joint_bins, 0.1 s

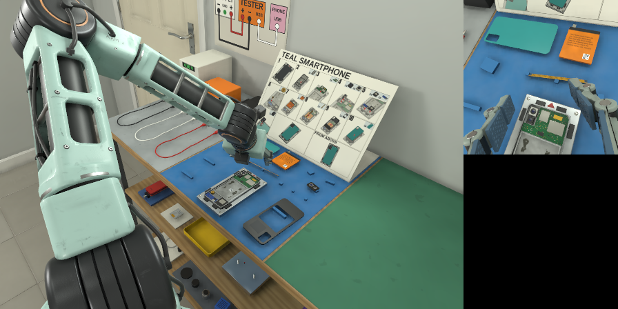R joints -45 56 -62 122 -56 -44 -99, 607 -33 84, 63 0 -78, -1 -100 -1, 78. Torso joints 405. Base. Camera -120 -171 647, 77 21 -60, 26 -96 0

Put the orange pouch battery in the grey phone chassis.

131 127 132 120 122 143 146 144 128 128 128 128
